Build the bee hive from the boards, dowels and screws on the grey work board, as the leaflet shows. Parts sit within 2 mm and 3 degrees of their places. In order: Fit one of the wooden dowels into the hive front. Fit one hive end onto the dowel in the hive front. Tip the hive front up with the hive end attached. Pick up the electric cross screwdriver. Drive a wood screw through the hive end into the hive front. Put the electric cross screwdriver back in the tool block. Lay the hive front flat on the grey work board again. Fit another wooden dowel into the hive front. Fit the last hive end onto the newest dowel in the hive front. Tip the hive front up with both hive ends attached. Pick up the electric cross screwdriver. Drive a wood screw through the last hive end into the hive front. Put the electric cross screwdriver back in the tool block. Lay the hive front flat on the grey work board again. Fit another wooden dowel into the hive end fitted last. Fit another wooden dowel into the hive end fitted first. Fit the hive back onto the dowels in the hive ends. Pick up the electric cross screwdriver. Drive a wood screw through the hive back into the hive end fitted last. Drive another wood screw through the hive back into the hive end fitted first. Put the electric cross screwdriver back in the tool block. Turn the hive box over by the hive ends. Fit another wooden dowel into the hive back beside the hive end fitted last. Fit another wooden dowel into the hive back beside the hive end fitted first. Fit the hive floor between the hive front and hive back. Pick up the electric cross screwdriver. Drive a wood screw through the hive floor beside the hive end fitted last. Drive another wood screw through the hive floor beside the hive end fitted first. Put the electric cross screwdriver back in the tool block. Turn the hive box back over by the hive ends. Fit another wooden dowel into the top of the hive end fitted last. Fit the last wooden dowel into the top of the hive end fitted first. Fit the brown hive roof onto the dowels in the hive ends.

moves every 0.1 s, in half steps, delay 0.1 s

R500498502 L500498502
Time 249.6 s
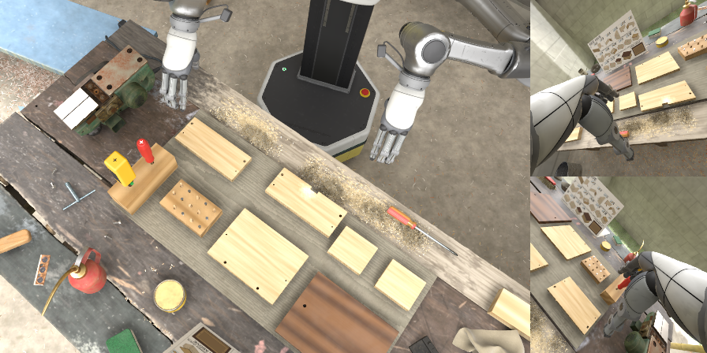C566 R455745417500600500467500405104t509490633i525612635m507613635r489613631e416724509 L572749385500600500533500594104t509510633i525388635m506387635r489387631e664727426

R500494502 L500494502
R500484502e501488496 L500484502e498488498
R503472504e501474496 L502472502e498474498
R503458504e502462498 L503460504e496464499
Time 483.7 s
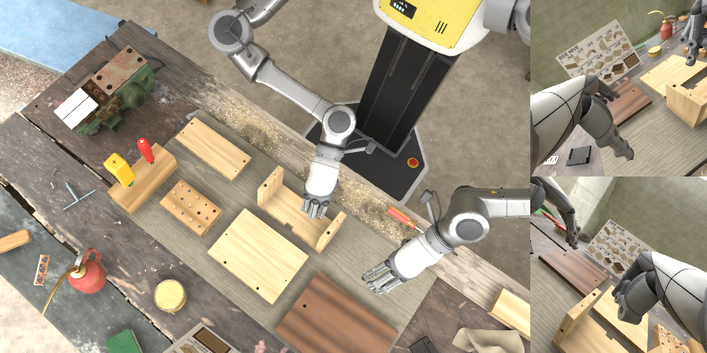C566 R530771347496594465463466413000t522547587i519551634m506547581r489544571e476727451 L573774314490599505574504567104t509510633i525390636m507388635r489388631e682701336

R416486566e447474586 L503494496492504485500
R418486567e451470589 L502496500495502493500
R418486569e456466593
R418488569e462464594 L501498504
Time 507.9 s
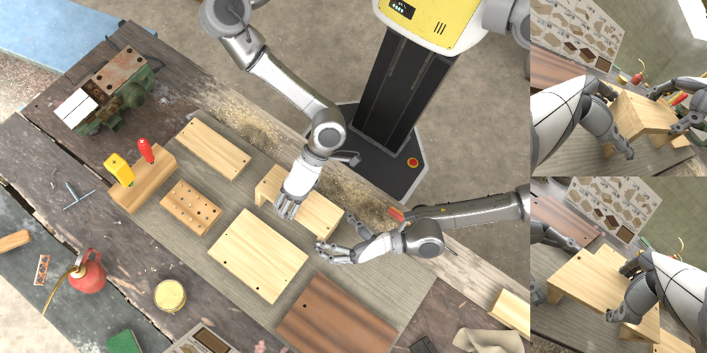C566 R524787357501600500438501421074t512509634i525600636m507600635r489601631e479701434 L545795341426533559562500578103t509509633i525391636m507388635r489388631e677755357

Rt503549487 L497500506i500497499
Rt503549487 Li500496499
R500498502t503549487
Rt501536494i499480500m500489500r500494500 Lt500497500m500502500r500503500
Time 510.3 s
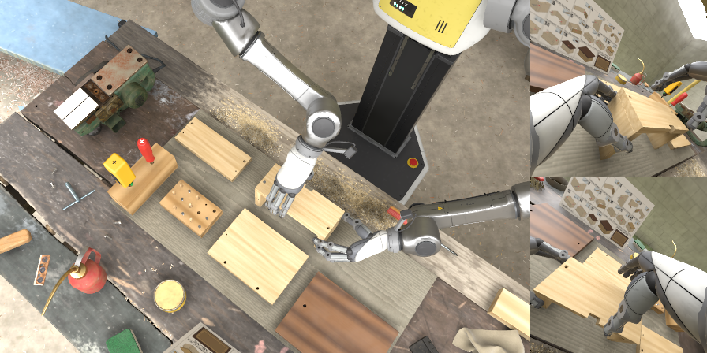C566 R516775359501600500438501421104t509491633i525612635m507613635r489614631e473690442 L544796342426533559562500578085t510500635i525398637m506400636r489400631e677755358

R396472520i500500501m500499500r500499500e460468566 Lt501452495
R394474520e468472563 Lt501452495
R396472520e473474558 Lt501452495
R396470520500502502500e475476558 Lt501452495
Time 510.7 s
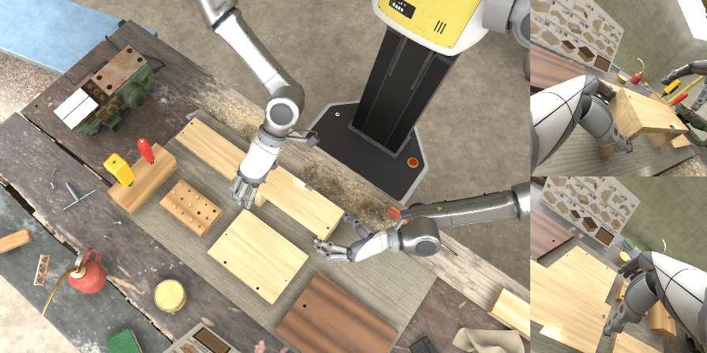C566 R493769362502600500438501421104t509491633i525612635m507612635r489613631e465683456 L544796342426533559562500578085t510500635i524397637m506400636r489400631e677755357

R396472522e479478555 Lt500452495
R396476522e484480548 Lt500452495
R396472520e488480544 Lt500452495
R396472520e491482538 Lt500452495
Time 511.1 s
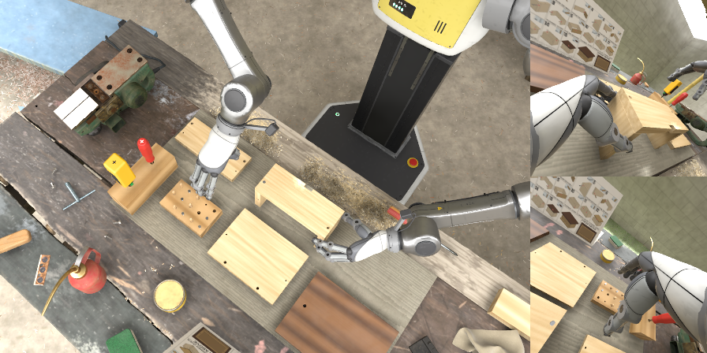C566 R473764366501600501438501422104t509491633i525612635m507612635r489613631e462679465 L544796342426533559562500578085t510500635i524397637m506400636r489400631e677755358

R396472520e494482531 Lt500452495
R398472519e495484527 Lt500452495
R398472519e498484518 Lt500452495
R398472519 Lt499452495m500518498
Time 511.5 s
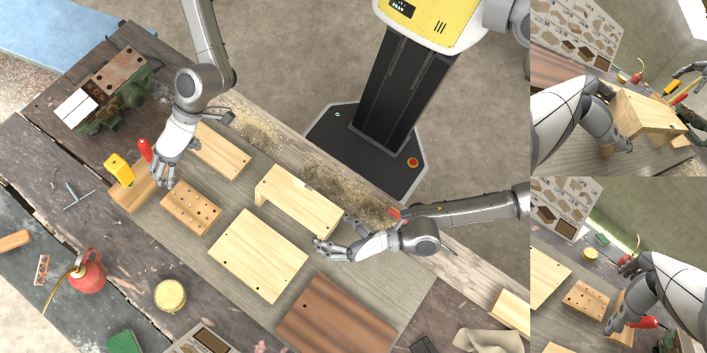C566 R447758370501600501438501422104t509491633i525612635m507612635r489613631e460673475 L544796342426533559562500578085t510500635i524397637m506400636r489400631e677755358

R396472520498502502500 Lt499452495
R397472517 Lt499452495i500519502
R398472519 Lt499452495
R406472518e504496483 Lt499452495
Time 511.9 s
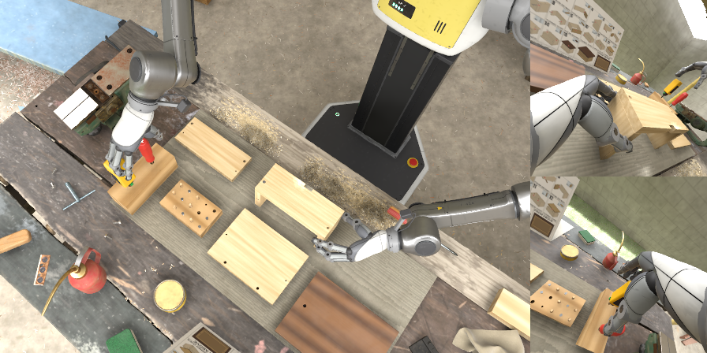C566 R427753374501600500438501422104t509491633i525612635m507612635r489613631e460672477 L544796342426533559562500578085t510500635i525397637m507400636r489400631e677755358

R431480513e506496481 Lt499452495
R463486507e502506482 Lt499452495
R486494504e501510490 Lt498452495
Re501508494 Lt498452495
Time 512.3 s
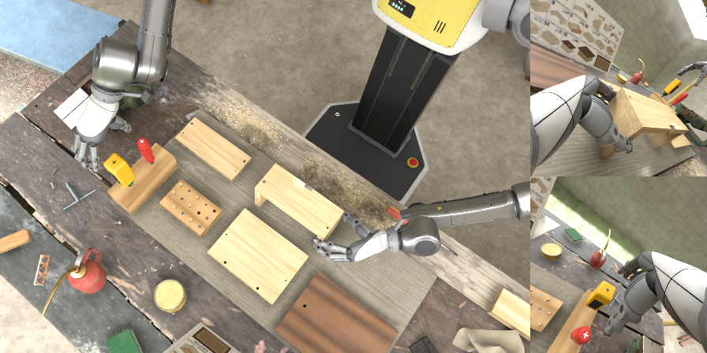C566 R411749376501600500437501422104t509491633i525612635m507612635r489613631e460672475 L544796342426533559562500578085t510500635i525398637m507400636r489400631e677755358

Lt498453495
Lt498453495
Lt498453495
Lt498452495
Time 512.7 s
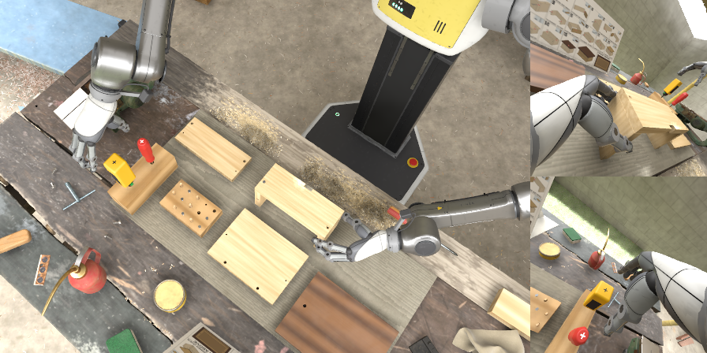C566 R410749376500600500437500422104t509491633i525612635m507612635r489613631e460672475 L544796342426533559562500578085t510500635i525398637m507400636r489400631e677755358

R504498501 L502498500t498452495
R506500501 Lt498452495
Lt498452495
Lt498453495
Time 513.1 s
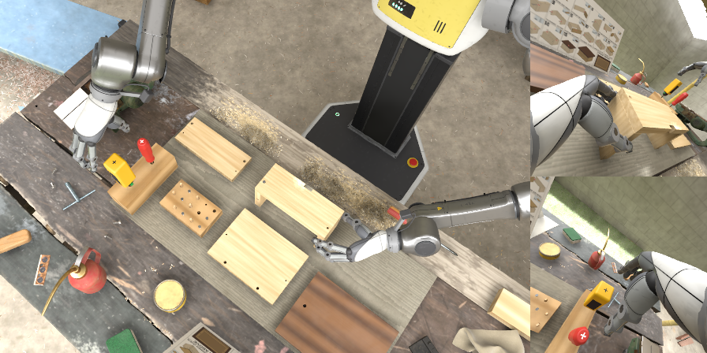C566 R411749376500600500437500422104t509491633i525612635m507612635r489613631e460672475 L544796342426533559562500578085t510500635i525398637m507400636r489400631e677755358

Lt497453495
Lt497453495
Lt497452495i499518502
Lt497452494
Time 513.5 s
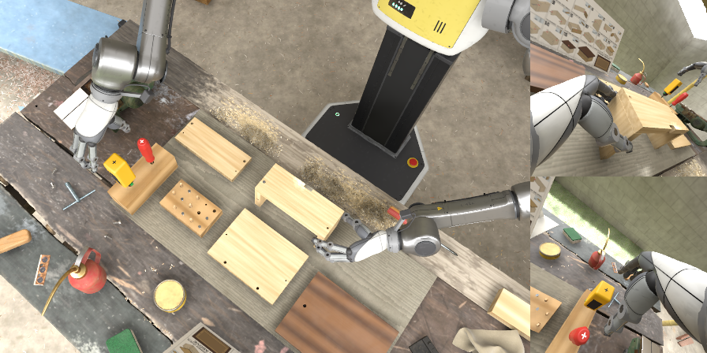C566 R411749376500600500437500422104t509491633i525612635m507612635r489613631e460672475 L544796342426533559562500578085t510500635i525398637m507400636r489400631e677755357

Rr499486501 Lt497453494
Rt500499500i500501500m500501500r498459493 Lt497453494
Rr500435464 Lt497453495
Rr501449446 Lt497453495
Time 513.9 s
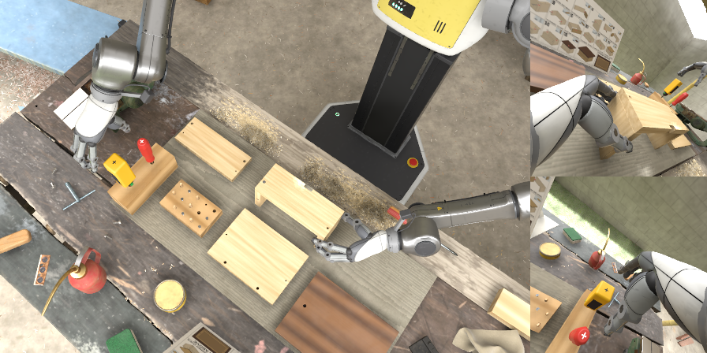C566 R411749376500600500437500422104t509491633i525612635m507612635r488595631e460672475 L544796342426533559562500578085t510500634i525398637m507400636r489400631e677755358

Rr502474453 Lt497453495
Rr501495477 Lt497453495
Rr501499493 Lt496453495
Rr500500495 Lt496453495
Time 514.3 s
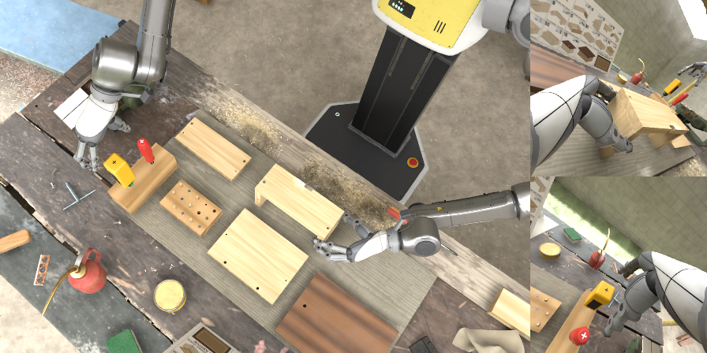C566 R411749376500600500437500422104t509490633i525612635m507613635r489543576e460672475 L544796342426533559562500578085t510500634i525398637m507400636r489400631e677755358

Lt496453495
Rt500503501i501500500m500499500 Lt496453495
Rt501506501i500496501m500496500 Lt496453495
Rt501509501i500493500m500492500 Lt496453495i500518502
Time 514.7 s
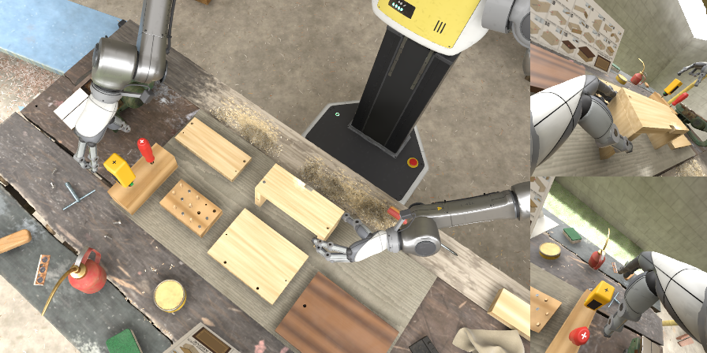C566 R411749376500600500437500422104t509491633i526611635m507612635r489543572e460672475 L544796342426533559562500578085t510500634i525398637m507400636r489400631e677755358

Rt502510500i500491500m500490500 Lt496453495
Rt502509500i500494499m500489500 Lt496453495
Rt501509500i500494499m500489500 Lt496453495
Rt501509500i500492500m500489500 Lt496453495
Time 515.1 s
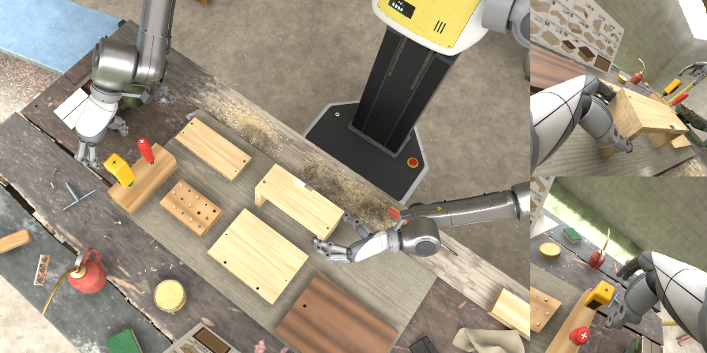C566 R411749376500600500437500422080t511504634i525601636m507600635r489543572e460672475 L544796342426533559562500578085t510500634i525398637m507400636r489400631e677755358

Rt501503500i500490500m500495500 Lt496453495
Rt500502500i500495500m500495500 Lt495453494
Rt500502500i500496500 Lt495453494
Lt495453494
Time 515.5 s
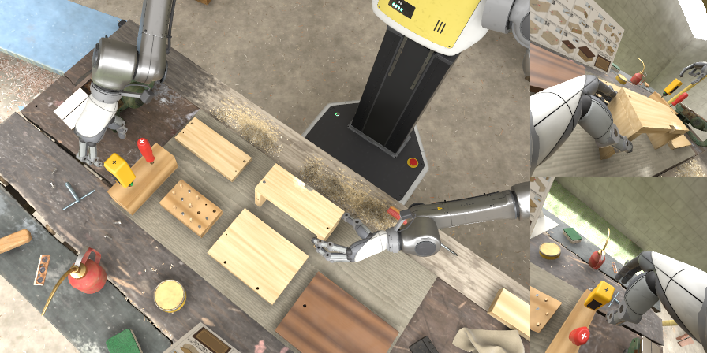C566 R411749376500600500437500422066t512509634i525591636m507591635r489543572e460672475 L544796342426533559562500578085t510500634i525398637m507400636r489400631e677755358

Rt500503500 Lt495453495
Rt500504500i500498500m500497500r500500499 Lt495453495
Rt500499500i501500500m500500499 Lt495453495
R502498502t500500499m500501500 Lt495453495
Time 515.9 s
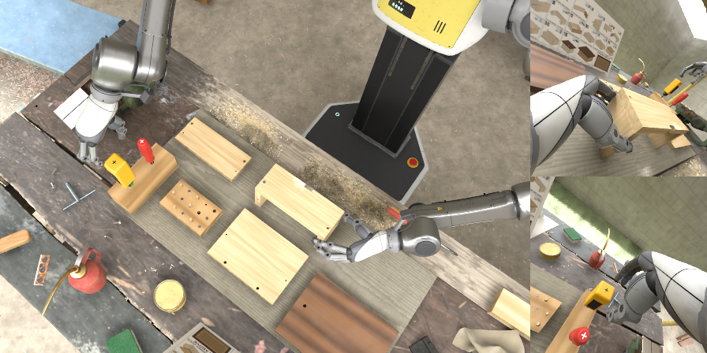C566 R411749376500600500437500422061t512512634i525590636m507589635r489543571e460672475 L544796342426533559562500578085t510500634i525398637m507400636r489400631e677755358

R503504490502498502500t500499500 Lt495453495i499517502
R505512475504496501500r500500501 Lt495453494
R505528475504496501500i499500500 Lt495453494
R504542485 Lt495453494r501508501
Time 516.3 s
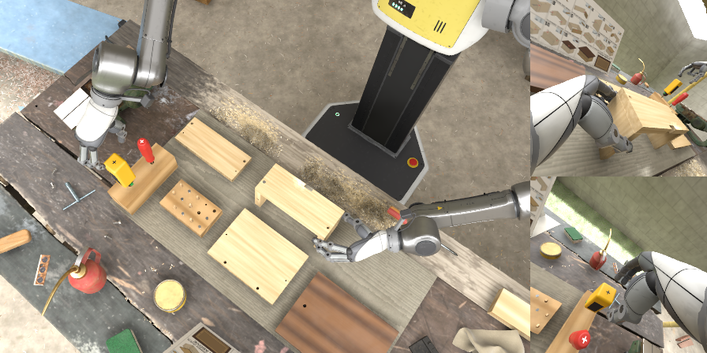C566 R411752372500600502439502421062t512512634i526590636m507590635r489543571e461675469 L544796342426533559562500578085t510500634i525398637m507400636r489400631e677755358

R503554496e502534471 L502498502t495453494
R502560502e503534475 Lt495453495
R503564504 Lt494453495
R501564506 Lt494453495
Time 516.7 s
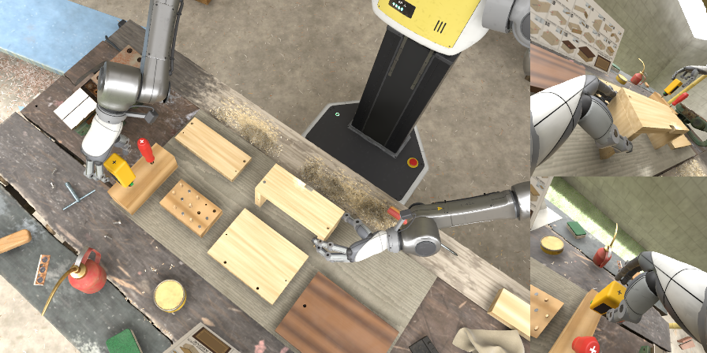C566 R411762371500600503439502421062t512512634i525590636m507590635r489543572e462679466 L544796342426533559562500578085t510500634i525397637m507400636r490400632e677754358

R503556504 Lt494453494
R503548504 Lt494453494
R503532504 Lt494453494
R504518501 Lt494453494
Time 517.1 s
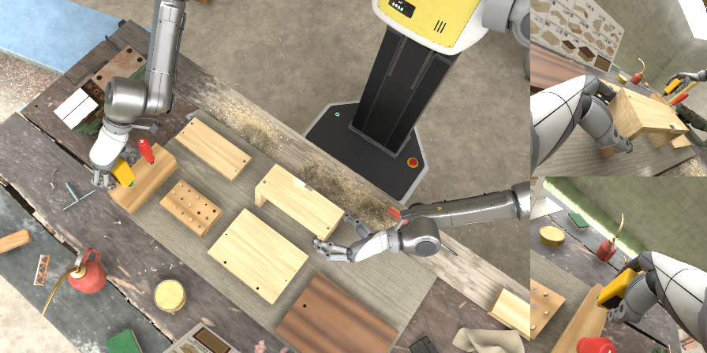C566 R411776372500600503439502421062t512512634i525590636m507590635r489543572e462689464 L544796342426533559562500578085t510500634i525397637m507400636r490400632e677754358

Rr501500500 Lt494453494r500507500
Lt494453494
R502498502 Lt494453494
Lt494453494i500517502r500508500
